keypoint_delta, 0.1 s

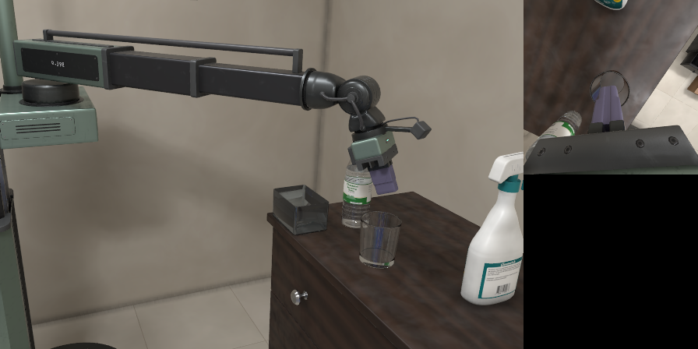R 249 339 915, 34 92 -19, -49 0 -87, 0. Base. Camera 504, 1 33 94, 100 -3 0

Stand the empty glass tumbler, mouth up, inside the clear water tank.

R505500506520500534481500464 B500500500
